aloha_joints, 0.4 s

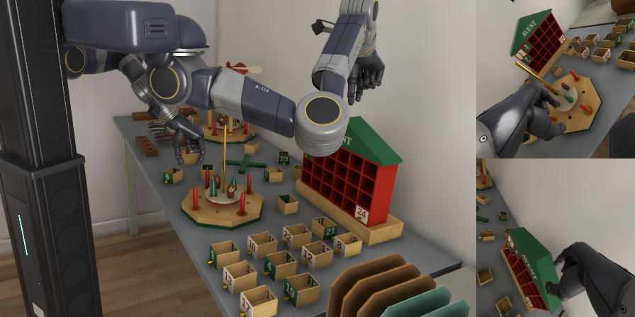R joints 75 82 -49 87 75 -92 3, 483 -451 372, 0 0 -100, 100 0 0, 22, tips 15 21 124, 15 73 126, 7 43 74, -10 40 66, -21 39 59. L joints 11 83 -107 127 38 -70 77, 280 -62 160, 0 1 -100, -64 76 0, 21, tips 15 -22 125, 16 -73 126, 6 -43 77, -10 -40 66, -21 -39 59. Torso joints 579. Base. Camera -473 -745 568, 77 52 -37, 57 -82 4
[0.201, 1.456, -1.860, 2.213, 0.667, -1.217, 1.345, 0.22, 0.015, -0.022, 0.125, 0.016, -0.073, 0.126, 0.006, -0.043, 0.077, -0.010, -0.040, 0.066, -0.021, -0.039, 0.059, 1.317, 1.437, -0.864, 1.517, 1.309, -1.612, 0.053, 0.23, 0.015, 0.021, 0.124, 0.015, 0.073, 0.126, 0.007, 0.043, 0.074, -0.010, 0.040, 0.066, -0.021, 0.039, 0.059, 0.579, 0.000, 0.000, 0.000]

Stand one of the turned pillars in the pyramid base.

[0.200, 1.456, -1.860, 2.212, 0.667, -1.217, 1.345, 1.00, 0.015, 0.011, 0.123, 0.023, -0.106, 0.124, 0.005, -0.103, 0.125, -0.010, -0.040, 0.066, -0.022, -0.040, 0.059, 1.317, 1.437, -0.864, 1.516, 1.309, -1.612, 0.053, 0.23, 0.015, 0.021, 0.124, 0.016, 0.073, 0.125, 0.007, 0.043, 0.074, -0.010, 0.040, 0.065, -0.021, 0.039, 0.059, 0.579, 0.000, 0.000, 0.000]
